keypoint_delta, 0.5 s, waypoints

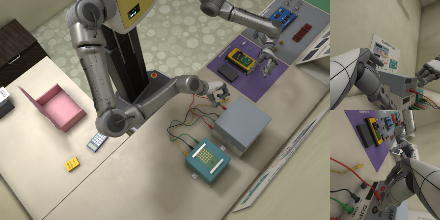R 183 1086 532, 42 81 -41, 70 0 72, 10, tips 17 32 122, 18 70 124, 7 47 80, -11 43 71. L 354 1067 666, -64 30 -71, -38 67 63, 74, tips 9 10 133, 17 -111 135, 6 -48 86, -11 -43 77. Camera 1234, -6 91 42, 100 7 0

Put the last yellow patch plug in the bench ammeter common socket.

R478496470510500504515496511t500499500i500500500m500500499r500500500 L488457498519513495510536505t502490501i500508501m500501494r501500495
